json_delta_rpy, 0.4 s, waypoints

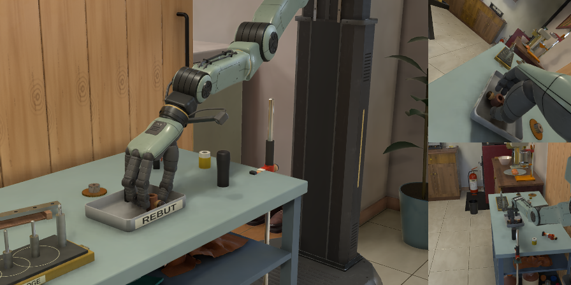R 906 179 31, 14 1 -99, 99 5 14, 43, tips 19 25 148, 31 87 150, 8 87 150, -14 48 79. Camera 1701 1033 482, -73 -63 -28, -65 76 1

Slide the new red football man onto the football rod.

{"arm": {"position": {"x": 0.0, "y": 0.0, "z": 10.0}, "grip": 0.38, "thumb": {"thumb_x": 0.1, "thumb_y": -0.5, "thumb_z": 0.4}, "index": {"index_x": 0.0, "index_y": 0.1, "index_z": 0.0}, "middle": {"middle_x": 0.0, "middle_y": -0.4, "middle_z": -0.2}, "ring": {"ring_x": 0.0, "ring_y": -0.1, "ring_z": 1.1}}}
